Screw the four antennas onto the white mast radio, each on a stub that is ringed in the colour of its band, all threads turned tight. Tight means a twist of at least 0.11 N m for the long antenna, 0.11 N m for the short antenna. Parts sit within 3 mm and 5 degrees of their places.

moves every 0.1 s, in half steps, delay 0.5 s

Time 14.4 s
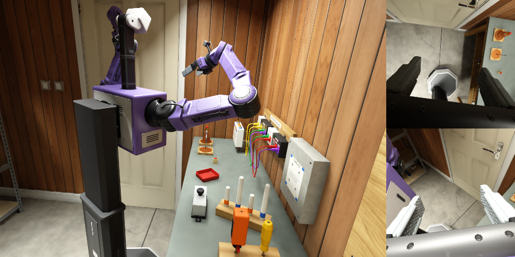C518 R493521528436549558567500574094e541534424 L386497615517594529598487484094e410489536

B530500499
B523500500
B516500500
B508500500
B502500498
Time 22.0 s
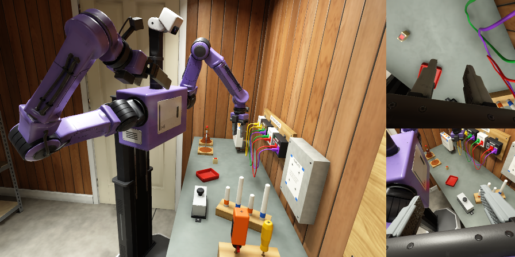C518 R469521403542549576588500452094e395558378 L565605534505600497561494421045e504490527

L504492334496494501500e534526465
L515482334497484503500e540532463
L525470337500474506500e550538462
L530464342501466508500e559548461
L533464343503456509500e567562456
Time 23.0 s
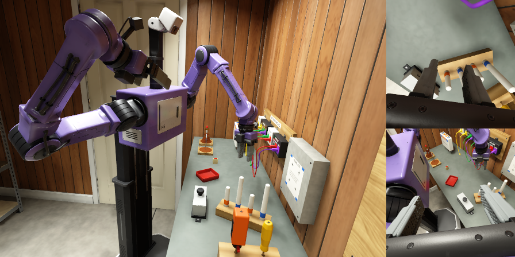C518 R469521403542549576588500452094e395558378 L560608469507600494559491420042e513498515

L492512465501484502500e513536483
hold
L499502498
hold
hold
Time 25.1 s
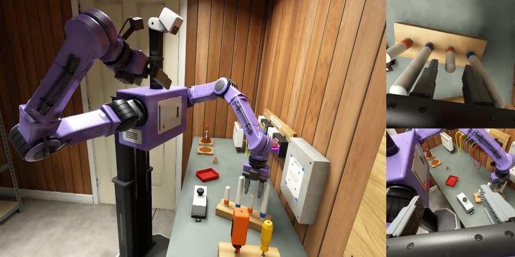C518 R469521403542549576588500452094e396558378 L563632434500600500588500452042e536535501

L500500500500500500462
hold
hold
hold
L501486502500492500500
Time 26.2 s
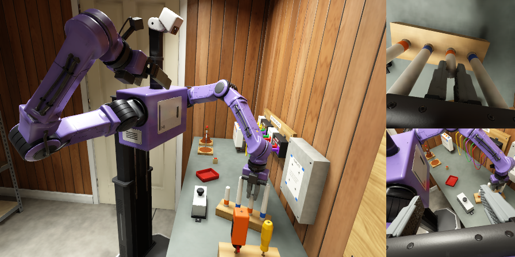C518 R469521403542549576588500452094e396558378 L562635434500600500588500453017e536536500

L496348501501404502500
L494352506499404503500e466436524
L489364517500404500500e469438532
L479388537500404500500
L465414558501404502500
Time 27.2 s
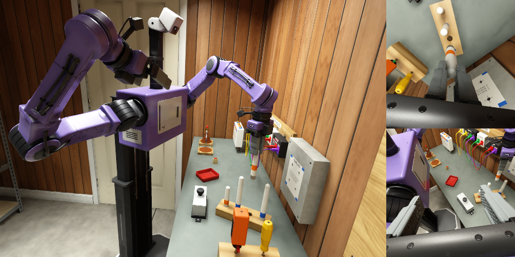C518 R469521403542549577588500452094e395558378 L561587436501600500582500557017e525510509

L464502557501458502500e466474541
L481502532501476502500e486486526
L492500513e496494514
hold
hold
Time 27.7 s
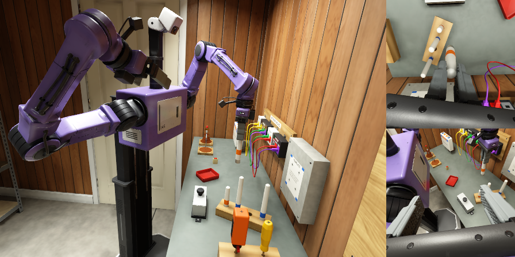C518 R469521403542549577588500452094e395558378 L548579457501600499525500597017e511493524

hold
hold
B501500504
B502500516
B505500534
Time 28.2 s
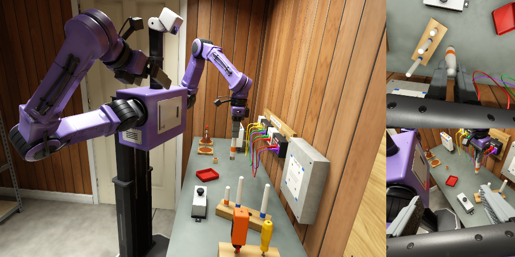C518 R469521403542549576588500452094e395558378 L544579463500600500511500599017e507490529

L503502503 B508500551
R510500503 L506502504 B510501563
B511501570
L503500503 B511501571
B510501566
B509501557
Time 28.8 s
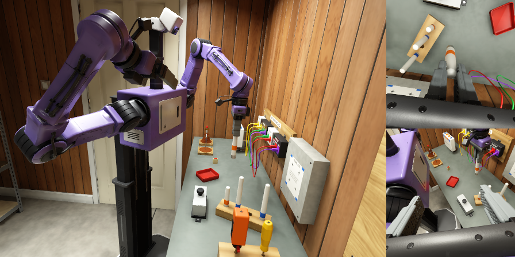C518 R473521404539549578590500456094e402558376 L546579466500600500506500600017e506490532

B507500543
B504500526
R497500497
R492498496 L496498495
hold
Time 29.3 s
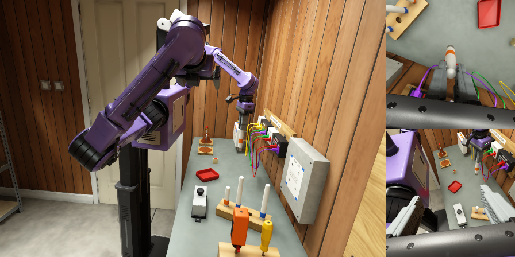C518 R505521413517549585598500481094e438558367 L559580493500600500481500598017e503490544

hold
L501500502
hold
hold
hold
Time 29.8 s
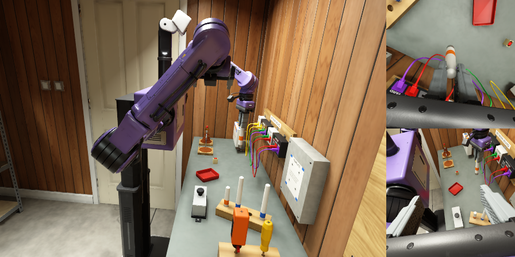C518 R512521417511549586599500487094e452558367 L560580500500600500474500597017e501490548

hold
L503500516500492500500
L508500535500482500500
L515500569500466500500
L519500599500452500500
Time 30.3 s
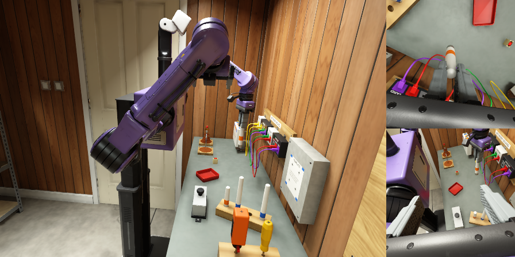C518 R512520417511549586599500487094e452558367 L560579499500600500474500597017e501490548

L525498629500438500500
L529498646500428500500
L530500657500422500500
L532500660503418501500
L532500662503418501500
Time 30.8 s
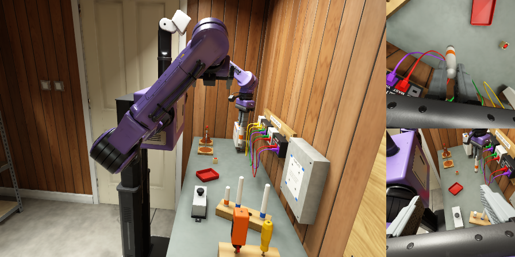C518 R512521416511549586599500487094e452558367 L562579506500600500463500593017e500489550

L532498662503418501500
L532500662502420499500e514504527
L532500662502420499500e520506529
L533500664502420499500e529510530
L533500664502418499500e537514528
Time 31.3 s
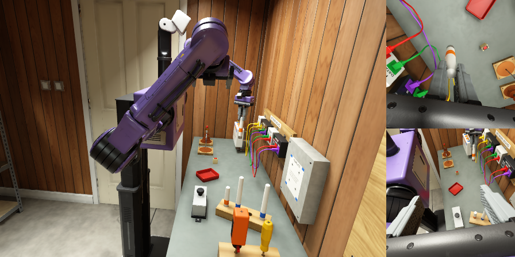C518 R511520417511549586599500487094e452558367 L567579533500600499425501566017e496487557

L532500662503418501500e544520529
L534500662503418501500
L534500662502418499500
L535500664502420499500
L533500664502420499500
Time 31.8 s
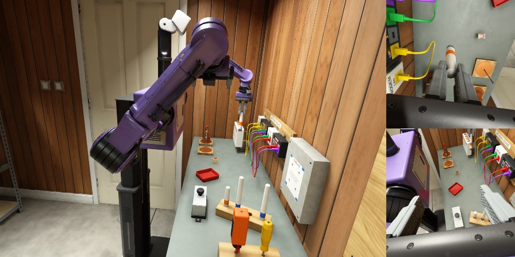C518 R511520417512549586599500487094e452558367 L575579570500600499400500507017e499487563

L533498664502420499500
L531500658504420499500
L530500650504426499500
L526502626503436501500
L521504598502448499500
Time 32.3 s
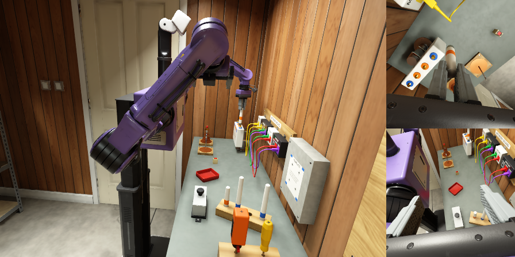C518 R511520417512549586599500487094e452558367 L582579604500600499413499450017e509493571

L513512563502462499500
L507518533502474499500
L504516511502484499500
hold
L500502500
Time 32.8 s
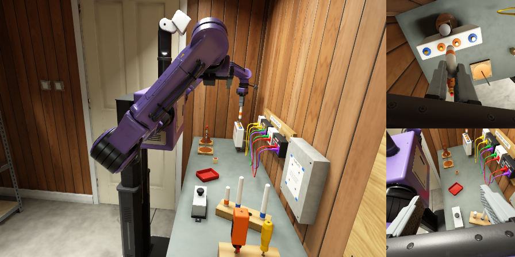C518 R512520417512549586599500487094e452558367 L587579632500600499447499415017e521505584

hold
hold
L497500499
L496502495
L496504493
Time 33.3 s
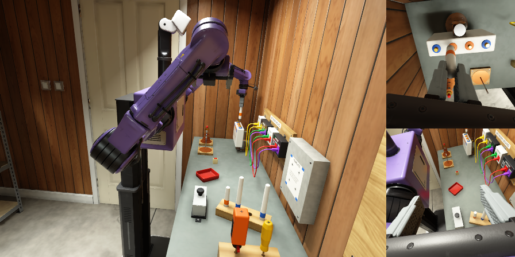C518 R512520417511549586599500487094e452558367 L589582640500600500465500406017e525511588

L493504492
L494506494
L494510496
L497512499
L499514498
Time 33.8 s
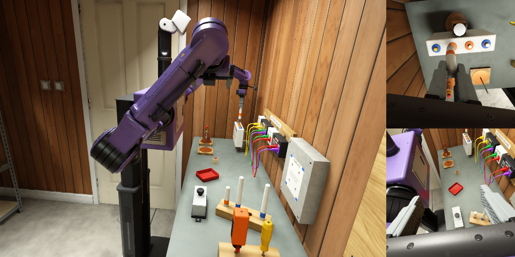C518 R512520417511549586599500487094e452558367 L589583640500600500465500406017e525510588

L500512500
L500514500
L500512500
L500512500
L500510500
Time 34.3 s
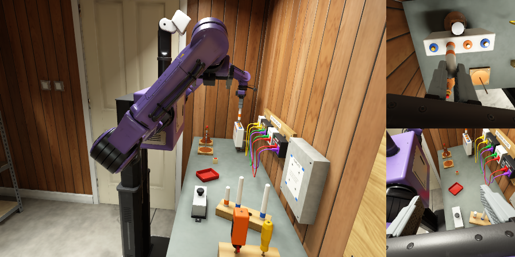C518 R511520417511549586599500487094e452558367 L587584639500600500465500406017e524509587

L500500500
hold
hold
hold
hold
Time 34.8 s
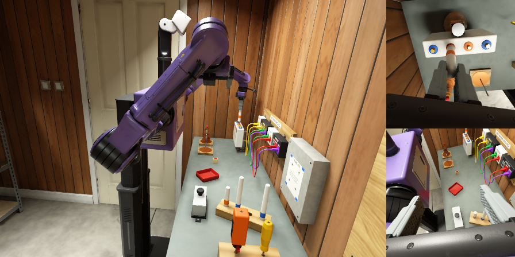C518 R512520417511549586599500487094e452558367 L588587639500600500465500406017e525510587

hold
L498500501500548500500
L498500501500594500500
L498500501500630500500
L501500502500640500500
L501500502500644500500
L500500500498644501500
L500500500498644501500
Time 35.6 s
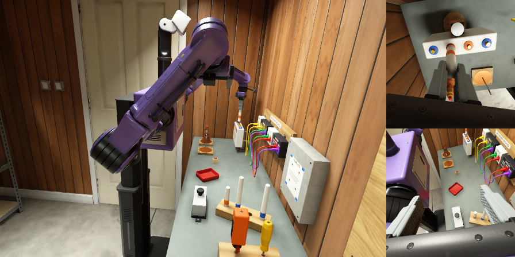C518 R512521417511549586599500487094e452558367 L588587639500600500454501411017e525510587

L500500500498644501500
L498500501500644500500
L498500501500644500500e471512546
L500500500500644500500
L500500500498644501500
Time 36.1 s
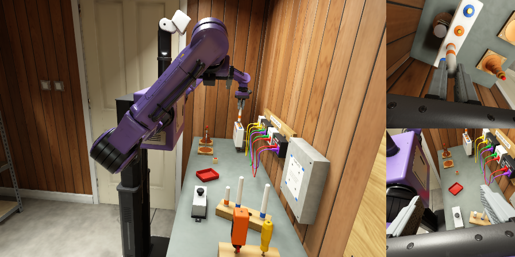C518 R511520417511549586599500487094e452558367 L588587639500600501400500492017e520510594

L500500500498644501500
L498500501498644501500
L500500500500644500500
L500500500500644500500e478532541
L500500500500644500500
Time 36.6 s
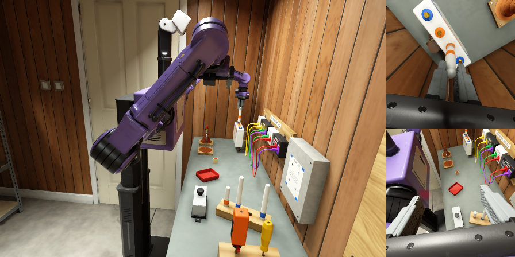C518 R512520417511549586599500487094e452558367 L588587639500600500444500583017e515511603

L498500501497644499500
L500500500497644499500
L500500500497644499500
L500500500500644500500
L500500500500644500500e488538527
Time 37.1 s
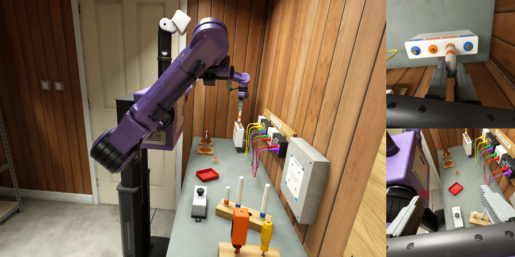C518 R512521417511549586599500487094e452558367 L588587639500600500543500590017e510516611

L500500500500644500500
L498500501499642498500
L498500501499642498500
L500500500499644498500
L500500500500644500500
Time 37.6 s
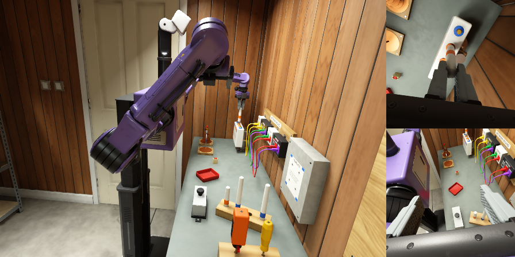C518 R511520417511549586599500487094e452558367 L588587639500600500600500507017e507523618

L500500500500636500500
L500500500499598498500
hold
hold
hold
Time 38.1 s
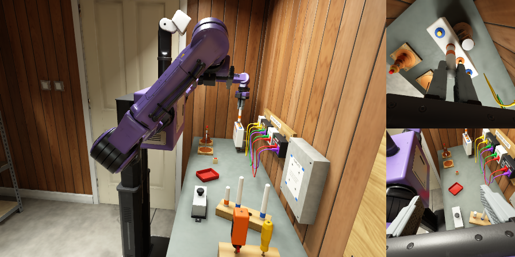C518 R512521417511549586599500487094e452558367 L588587639500600500557500418017e505530622

hold
L500500500500502500512
hold
hold
hold
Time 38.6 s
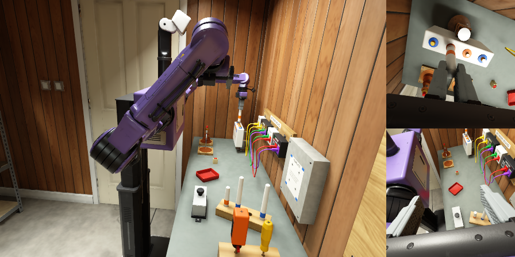C518 R512520417511549586599500487094e452558367 L588587639500600500507500400017e505533623

L500500500500492500500
L500500500500452500500
L500500500500408500500e501490496
L500498500500374500500
L500500500500360500500
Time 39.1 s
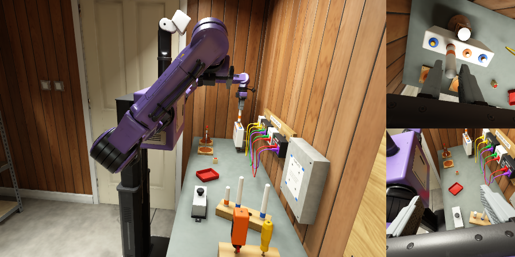C518 R511520417511549586599500487094e452558367 L588587639500600500506500400029e505533623

L500498500500356500500
L498500501500356500500
L498498501500356500500
L500500500500356500500e506470479
L500500500500356500500
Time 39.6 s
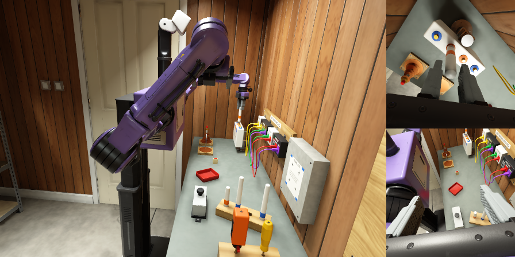C518 R511520417511549586599500487094e452558367 L588587639500600500554500416029e505532623

L500500500500356500500
L500498500500356500500
L500498500500356500500e513468470
L500498500500356500500
L500500500500356500500
